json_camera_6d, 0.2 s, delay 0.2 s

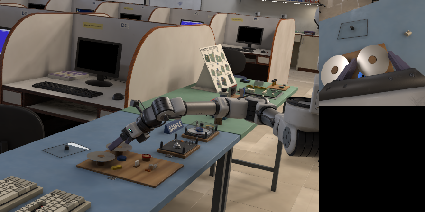R -139 134 1669, -68 56 48, 48 -16 86, 91. Camera 578, 8 -97 -23
{"arm": {"position": [-0.139, 0.134, 1.669], "rotation": [-0.557, -0.815, 0.162, 0.483, -0.158, 0.861], "gripper": 0.091}}

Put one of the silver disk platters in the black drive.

{"arm": {"position": [-0.096, 0.104, 1.684], "rotation": [-0.559, -0.815, 0.153, 0.474, -0.163, 0.866], "gripper": 0.086}}
